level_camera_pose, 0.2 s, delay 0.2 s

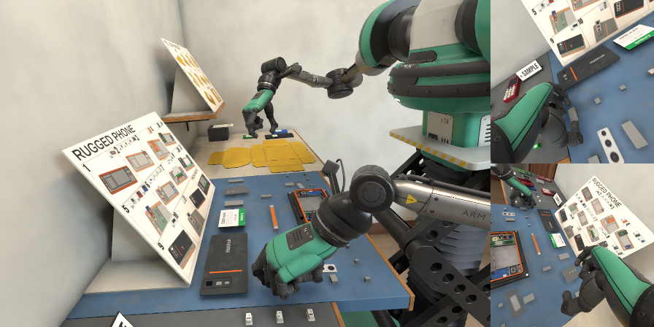R 43 180 775, 11 99 -11, -74 0 -67, 36, tips 15 12 112, 15 82 113, 7 44 74, -10 40 66, -22 39 59. L 46 342 354, 0 99 16, 100 0 1, 20, tips 17 -22 106, 17 -71 107, 6 -43 74, -10 -40 66, -21 -39 60. Base. Camera 349, -3 32 95, 100 8 0
R511545444511599489426500433036t500500500i500500500m500500500r500500500l500500500 L511585339500599516600500501020t500500500i500500500m500500500r500500500l500500500 B500500500

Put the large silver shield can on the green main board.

Rt500501500 L511586339500599516600500501020i500499500m500500501
